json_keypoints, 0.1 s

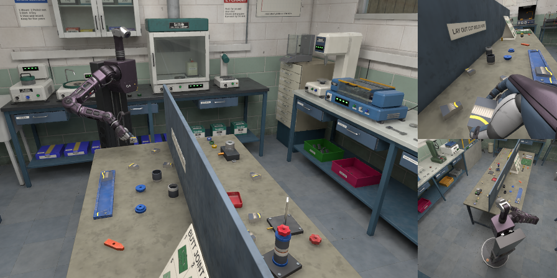R 411 -318 101, 49 50 -71, 71 -70 0, 32, tips 12 8 105, 12 69 105, 5 37 53, -9 35 47, -18 35 43. Base. Camera 1665 -1498 812, -47 79 -40, 86 51 -1
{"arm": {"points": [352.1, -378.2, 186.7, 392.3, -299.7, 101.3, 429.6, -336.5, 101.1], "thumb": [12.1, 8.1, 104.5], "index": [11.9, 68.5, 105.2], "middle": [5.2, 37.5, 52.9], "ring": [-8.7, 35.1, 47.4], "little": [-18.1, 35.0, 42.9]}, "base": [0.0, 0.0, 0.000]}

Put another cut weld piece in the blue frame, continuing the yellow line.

{"arm": {"points": [350.9, -379.5, 187.2, 396.8, -306.3, 101.9, 422.9, -332.1, 101.7], "thumb": [13.9, 27.9, 101.7], "index": [14.0, 48.0, 101.4], "middle": [5.2, 37.5, 52.8], "ring": [-8.4, 34.8, 47.7], "little": [-17.8, 35.0, 42.7]}, "base": [-18.1, -31.5, 0.041]}
